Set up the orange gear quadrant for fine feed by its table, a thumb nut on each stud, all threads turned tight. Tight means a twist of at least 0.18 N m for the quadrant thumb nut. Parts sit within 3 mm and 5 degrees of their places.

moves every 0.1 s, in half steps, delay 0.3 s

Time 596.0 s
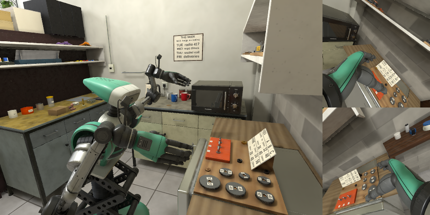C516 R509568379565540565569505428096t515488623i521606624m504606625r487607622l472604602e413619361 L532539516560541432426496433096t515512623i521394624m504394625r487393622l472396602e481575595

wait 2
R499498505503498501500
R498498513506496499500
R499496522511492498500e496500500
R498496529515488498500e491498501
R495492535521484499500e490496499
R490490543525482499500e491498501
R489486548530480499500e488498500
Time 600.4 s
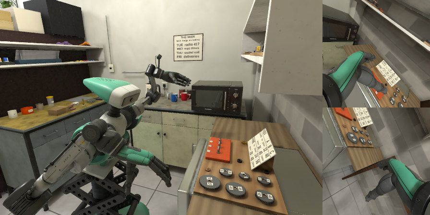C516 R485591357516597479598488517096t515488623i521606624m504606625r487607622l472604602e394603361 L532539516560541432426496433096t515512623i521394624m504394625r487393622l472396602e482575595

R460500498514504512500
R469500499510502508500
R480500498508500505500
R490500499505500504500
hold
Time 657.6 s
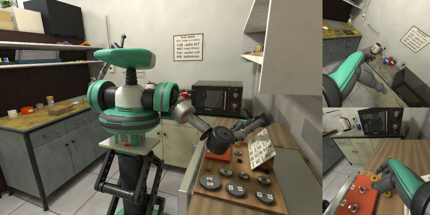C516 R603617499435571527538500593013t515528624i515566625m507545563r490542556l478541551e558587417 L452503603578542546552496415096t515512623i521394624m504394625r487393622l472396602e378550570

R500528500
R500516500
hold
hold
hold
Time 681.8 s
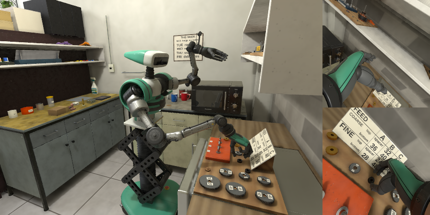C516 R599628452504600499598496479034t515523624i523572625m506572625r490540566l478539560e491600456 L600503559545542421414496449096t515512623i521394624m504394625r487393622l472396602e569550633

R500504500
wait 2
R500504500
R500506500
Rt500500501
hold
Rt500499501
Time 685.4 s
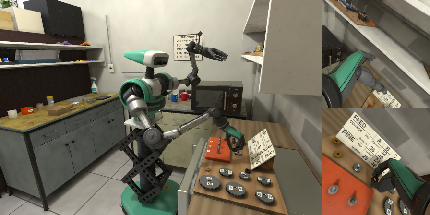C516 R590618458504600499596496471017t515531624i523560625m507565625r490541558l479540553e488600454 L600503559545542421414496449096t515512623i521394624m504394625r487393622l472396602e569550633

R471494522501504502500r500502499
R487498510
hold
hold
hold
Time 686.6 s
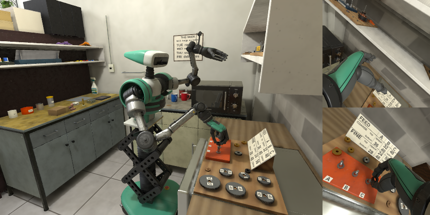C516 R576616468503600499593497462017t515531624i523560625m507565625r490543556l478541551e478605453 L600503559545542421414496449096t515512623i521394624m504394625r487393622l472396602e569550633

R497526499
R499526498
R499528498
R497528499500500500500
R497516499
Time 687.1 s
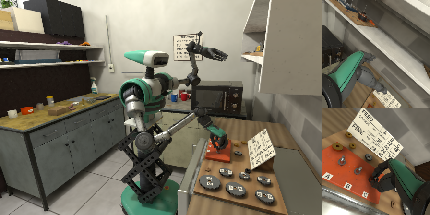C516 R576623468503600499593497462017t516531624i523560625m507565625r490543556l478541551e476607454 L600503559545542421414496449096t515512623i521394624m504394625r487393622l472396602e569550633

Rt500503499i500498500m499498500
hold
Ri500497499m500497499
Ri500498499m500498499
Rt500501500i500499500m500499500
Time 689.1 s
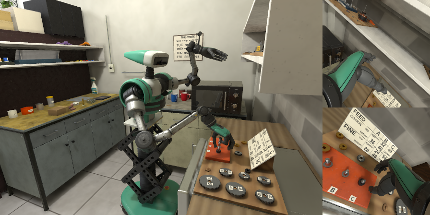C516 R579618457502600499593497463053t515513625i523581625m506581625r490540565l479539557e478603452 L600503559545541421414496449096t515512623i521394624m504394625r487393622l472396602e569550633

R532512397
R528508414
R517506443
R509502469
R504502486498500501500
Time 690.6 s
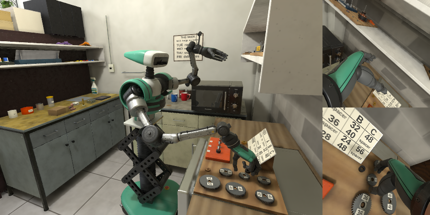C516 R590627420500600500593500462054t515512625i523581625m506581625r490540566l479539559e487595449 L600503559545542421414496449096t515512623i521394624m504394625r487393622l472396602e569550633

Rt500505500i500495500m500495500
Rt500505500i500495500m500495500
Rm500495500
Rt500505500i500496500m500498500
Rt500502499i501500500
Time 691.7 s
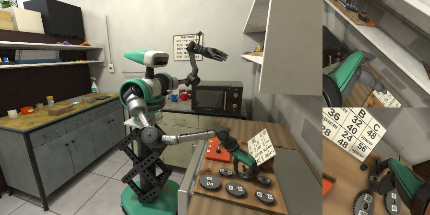C516 R590632420501600500593500463037t515521624i524571625m506573625r490540565l479539558e486597450 L600503559545542421414496449096t515512623i521394624m504394625r487393622l472396602e569550633

Rr500500497l500500498
Rr500500497l500500498
hold
Rr500501498l500501498
hold
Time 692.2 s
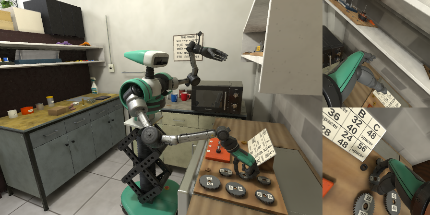C516 R590632420501600500593500463035t515522624i523571625m506573625r490540561l479539555e486597450 L600503559545542421414496449096t515512623i521394624m504394625r487393622l472396602e569550633

hold
R498476501r499501499l500501499
R499454503
R498440513
R498444532i499490497r500501499l500501499
R497460565e495500496
R497478593498498501500
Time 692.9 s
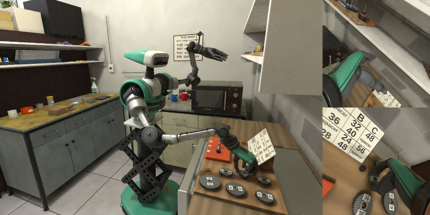C516 R590627420501600500593499463035t516522624i524571625m506573625r490541557l478541552e487596449 L600503559545542421414496449096t515512623i521394624m504394625r487393622l472396602e569550633

R495488612
R497490620501496502500
R496492623
R496490623
R495490621500496500500
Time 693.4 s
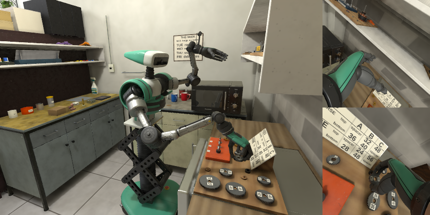C516 R589618438501600499593499463035t515522624i524571625m506573625r490542556l478542551e486597449 L600503559545542421414496449096t515512623i521394624m504394625r487393622l472396602e569550633

R495492621
R495492621
R496490619501498502500
R498490606
R498492587500498500500
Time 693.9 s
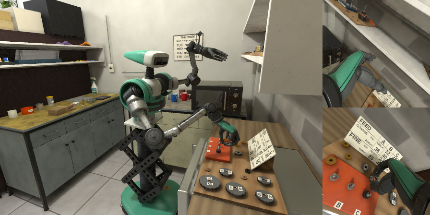C516 R588616470501600499594499466035t515522624i524571625m506573625r490542556l478542551e490602457 L600503559545542421414496449096t515512623i521394624m504394625r487393622l472396602e569550633

R497494558
R498496532
R498498513
hold
R500500500
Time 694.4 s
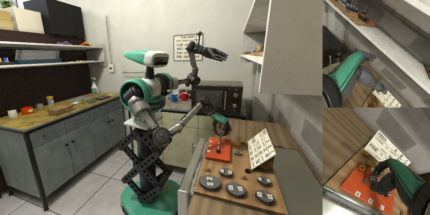C516 R587614495500600499594499467035t515522624i524571625m506573625r490542556l478542551e497605466 L600503559545542421414496449096t515512623i521394624m504394625r487393622l472396602e569550633

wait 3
R504510500503498501500
R506522499503496501500
R504528500
R502526499
R500524500
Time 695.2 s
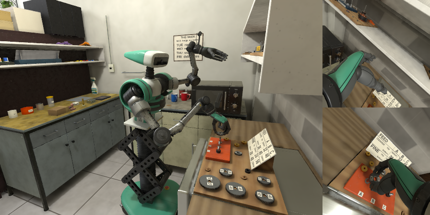C516 R587614497500600500595500467035t515522624i524571625m506573625r490542556l478542551e497605467 L600503559545542421414496449096t515512623i521394624m504394625r487393622l472396602e569550633

R500524500
R498526501
R500526500
R500526500
R500522500
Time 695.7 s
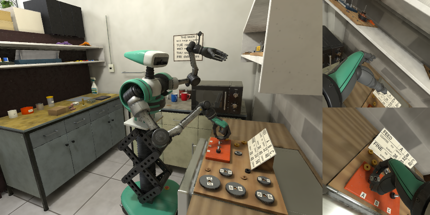C516 R588622497500600501595500469035t515522624i524571625m506573625r490542556l478542551e495607467 L600503559545542421414496449096t515512623i521394624m504394625r487393622l472396602e569550633

R500514500
Re500496496
hold
hold
R500500500t501518496i499493499m500491497r500501500
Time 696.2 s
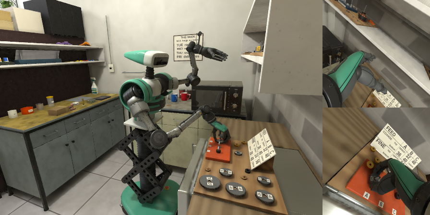C516 R588628497500600501595500469035t516521624i524570625m506572625r490542556l478542551e493609468 L600503559545542421414496449096t515512623i521394624m504394625r487393622l472396602e569550633

Rt500506499i500498500m500497499
Rt500499500i500501500m500501500r500499500
Rt500499500i500501500m500501500r500499500
Rt500499500i500502500m500502500
R500496500t500498500i500502500m500502500
R500478500t500494500i500506500m500505500r500500501l500499501
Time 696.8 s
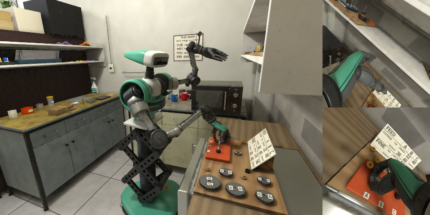C516 R588628497500600501595500469038t516519625i524571625m506573625r490542556l478542551e493608467 L600503559545542421414496449096t515512623i521394624m504394625r487393622l472396602e569550633

R499458498t500497500i500503500m500502500r500499502
R498450489t500494500i500508500m500507500r500499506l501498505
R496454474500498500500t499490500i500512500m500511500l501498505
R491474445500496500500t499485500i500517501m500515500l501498504
R485492416500492500500t500485500i500515500m500514500r500500502l500499504
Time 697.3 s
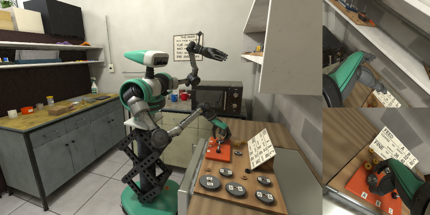C516 R588622496500600501595500469047t516515625i524576625m506578625r490541558l478541552e494607467 L600503559545542421414496449096t515512623i521394624m504394625r487393622l472396602e569550633

R483504396500488500500r500500502l500500503
R481508386500486500500r500500502
R480508384500484500500t500499500r500500502
R480506384500482500500r500500502l501500501
R480506384500480500500
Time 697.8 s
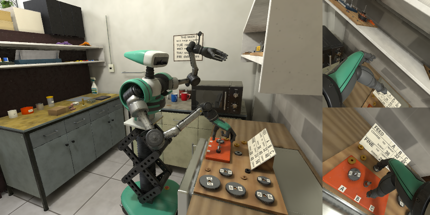C516 R585618477500600501597500475085t515497625i524596625m506596625r490541564l478539559e489605459 L600503559545542421414496449096t515512623i521394624m504394625r487393622l472396602e569550633

R482506383500480500500
R482508383500480500500
R482508383500480500500
R480506384500482500500
R480506384499482498500
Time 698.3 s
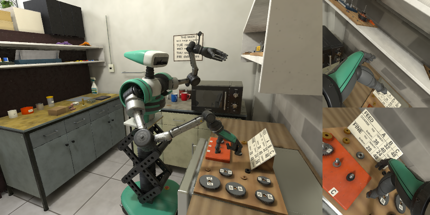C516 R580620447500600501600500492085t515496625i524597625m506596625r490541566l479539560e477600448 L600503559545541421414496449096t515512623i521394624m504394625r487393622l472396602e569550633

R482506383499484498500
R481506386500486500500
R483504401500488500500
R487504419497490499500
R491504445
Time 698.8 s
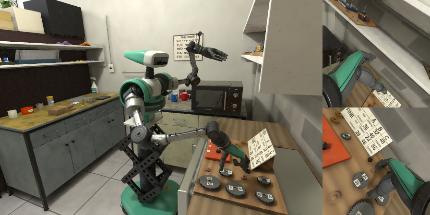C516 R576622416500600501600500508085t515496625i524597625m506597625r490541566l479539560e476593442 L600503559545542421414496449096t515512623i521394624m504394625r487393622l472396602e569550633

R494502471498498501500
R497500488
hold
hold
hold
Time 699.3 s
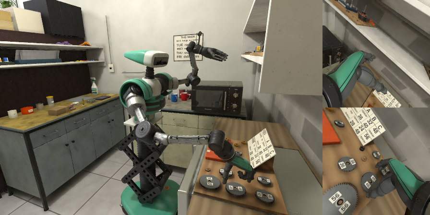C516 R573624400500600501599500514085t515496625i524597625m506596625r490541566l479539560e482586441 L600503559545542421414496449096t515512623i521394624m504394625r487393622l472396602e569550633

hold
R496518498
R492536495499502498500
R494542497
R497532499t500502500i500496500m500497500
R498520501t500504500i500494500m500495500
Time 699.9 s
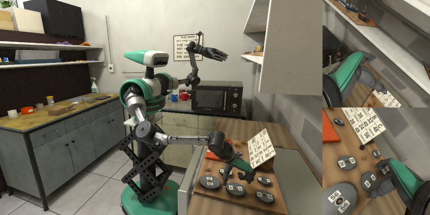C516 R573626400500600500599500514085t515496625i524597625m506597625r490541566l479539560e482586441 L600503559545541421414496449096t515512623i521394624m504394625r487393622l472396602e569550633

Ri500494500m500495500
Rt500504500i500494500m500495500
Rt500504500i500494500m500495500
R500500500i500499500m500495500
Rt500503500m500501500
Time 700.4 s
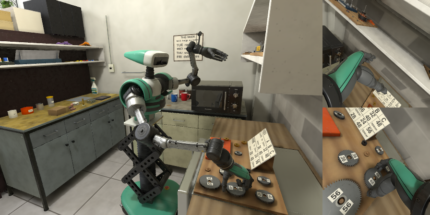C516 R572632400500600500599500513076t515500625i524591625m506592625r490541566l479539560e481589442 L600503559545542421414496449096t515512623i521394624m504394625r487393622l472396602e569550633

Rt500499500i499498501m500499500
Rt500516500i499489500m500492499r500500499l500500499
Rt501533496i498481499m500483497r500500497l500500497
Rt503545491i498475497m500477495
Rr500500497l501500497
Rt503545490i498474497m500477495r500500497l501501497
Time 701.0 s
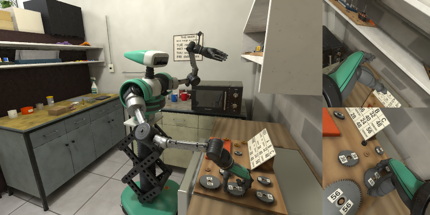C516 R572632400500600500599500513068t515505625i524588625m506588625r490541565l479539559e481589442 L600503559545542421414496449096t515512623i521394624m504394625r487393622l472396602e569550633

R500496500
R500480500r500500497l500500498
R499458503l500500498
R500442512500502500500r500501497l500500498
R502440527500504500500
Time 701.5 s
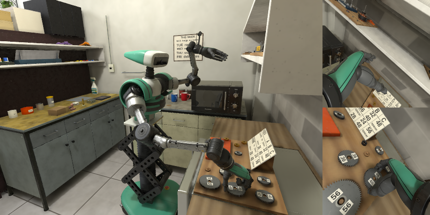C516 R572632400500600500599500513066t515506625i525587625m507588625r490541561l479540555e481589442 L600503559545542421414496449096t515512623i521394624m504394625r487393622l472396602e569550633

R506454557500510500500
R510474584500514500500r499501498l500501499e465518500
R513490604500516500500
R513490613500518500500
R514492617500520500500r500501499l500501499
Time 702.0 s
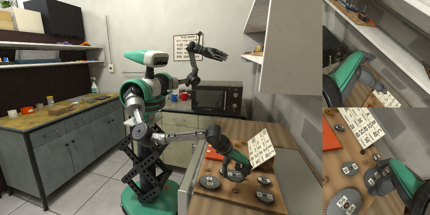C516 R573620408500600500600500508066t515506625i525587625m507587625r490541557l479540552e477588440 L600503559545542421414496449096t515512623i521394624m504394625r487393622l472396602e569550633

R515490616502522499500
R515492616503522501500
R515490616501524502500
R514490615500522500500
R514490615502522499500
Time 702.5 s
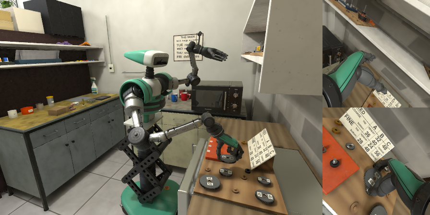C516 R577618437501600499600499491066t515506625i525587625m507587625r490543556l478542551e472595443 L600503559545542421414496449096t515512623i521394624m504394625r487393622l472396602e569550633

R514490615502520499500
R513490613500518500500t505545490
R512490600500514500500
R510494580500508500500
R506496553501504502500
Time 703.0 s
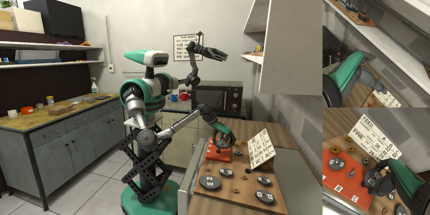C516 R580616467501600500596499471066t515506625i525587625m507587625r490543556l478542551e480601451 L600503559545542421414496449096t515512623i521394624m504394625r487393622l472396602e569550633

R503496528
R502496511
R499498503500500500500
hold
hold
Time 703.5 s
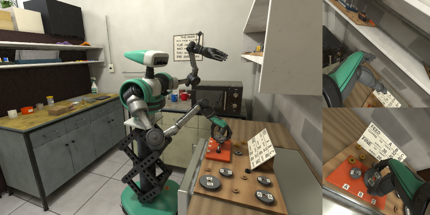C516 R582615483500600500594500466066t517506625i525587625m507587625r490543556l478542551e489604458 L600503559545542421414496449096t515512623i521394624m504394625r487393622l472396602e569550633

hold
R500512496
R500526493499498498500
R501532495t502545490
R501530497
R498530501
R498530501
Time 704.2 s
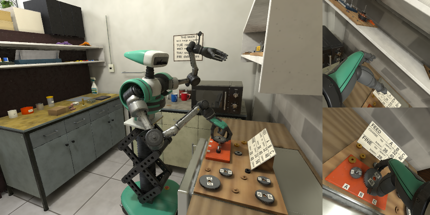C516 R582618482500600500594500466066t517506625i525587625m507587625r490543556l478542551e488605458 L600503559545542421414496449096t515512623i521394624m504394625r487393622l472396602e569550633

R500528500
R501530497
R501516497
R499506498
hold
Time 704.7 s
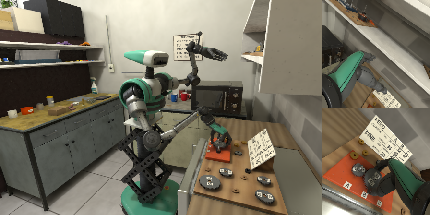C516 R582626482501600500594499467066t516506625i525587625m507587625r490543556l478542551e484607459 L600503559545541421414496449096t515512623i521394624m504394625r487393622l472396602e569550633

hold
Rt501535494i498481498m499483497
Rt500512500i499494500m500494500
Rt500499500i500501500m500501500
R499502498t500499500
Rt500499500i500502500m500502500
R500498500t500499500i500502500m500502500
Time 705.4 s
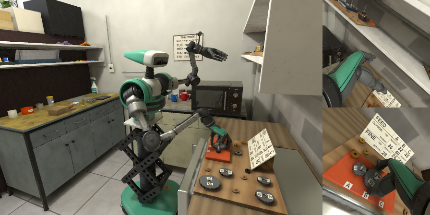C516 R582628482501600500594499467067t516505625i525586625m506587625r490543556l478542551e484607459 L600503559545541421414496449096t515512623i521394624m504394625r487393622l472396602e569550633

R498480501t500496500i500506500m500506500r500499501l500499501
R499460498t499493500i499507500m500507500r500497503
R498452489t499496500r500498506l501498505
R499456475500502500500t499503500i499496500m500496500r500499509l501498508
R496480446500510500500t499511500i499489500m500489500
R496504419500518500500t499510500i500488500m500488500e480488475
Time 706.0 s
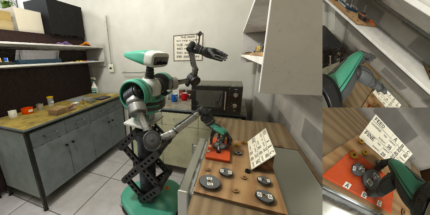C516 R582624481501600500594499466081t516498625i525594625m507594625r490541557l478541551e485606459 L600503559545542421414496449096t515512623i521394624m504394625r487393622l472396602e569550633

R495518398499528498500t499510500i500489500m500488500
R496520386499534498500t500509500i500488500m500488500
R503522384499538498500t500509500i500488500m500488500
R514520387499540498500t500509500i500495500m500495500
R539512393498538497500t500509500i500495500m500495500
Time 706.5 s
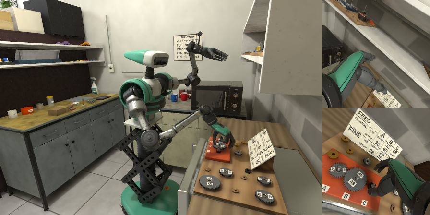C516 R581621466501600499589499455060t515507625i524583625m507583625r490540566l479539559e482603454 L600503559545542421414496449096t515512623i521394624m504394625r487393622l472396602e569550633

R560506404496536498500t500502499
R568502427496528498500t501515497i499488498m499489498r500500498l500501499
R566498451496520498500t500504500i500499500m500499500r500500501l500501500
R550494475499512498500t501511498i500495499m500495499r500500499
R529494490499506498500t500497501i501504501m500504501r500500501l500500501
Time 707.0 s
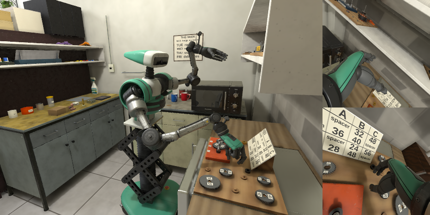C516 R587625439502600499572498430037t515520625i524572626m507571625r490540566l479539559e488600453 L600503559545542421414496449096t515512623i521394624m504394625r487393622l472396602e569550633

R512496497
R504498500
hold
hold
hold
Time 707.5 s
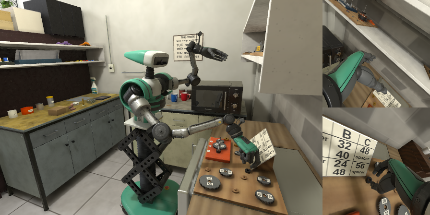C516 R599625430502600498562497421027t515526624i524568625m506568625r490540566l478540560e499595457 L600503559545542421414496449096t515512623i521394624m504394625r487393622l472396602e569550633

hold
R502520503
R503540505
R503544505
R503532501t500503500i500496500m500497500
R500520500t500506500i500494500m500495500
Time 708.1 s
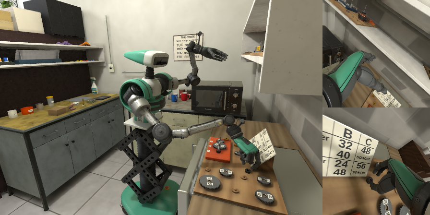C516 R599626430503600497562496421030t515525624i524569626m506569625r490540566l478539560e499595458 L600503559545542421414496449096t515512623i521394624m504394625r487393622l472396602e569550633

Ri500494500m500495500
Rt500505500i500494500m500495500
Rt500505500i500494500m500495500
Rt499500500i500494500m500500499
Rt500505499i499498499m500498499
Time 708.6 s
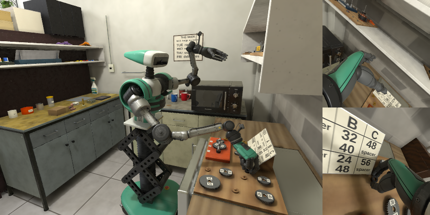C516 R600633431503600497562496421022t515528625i524563626m506565625r490540566l478539560e498597459 L600503559545541421414496449096t515512623i521394624m504394625r487393622l472396602e569550633

Rt500510497i499497498m500496498r500500498l501500498
Rt501513496i498497498m500495498r500500497
Ri499496498l501500497
Ri499494498m500494498r500500497
Rr500500497l501500498
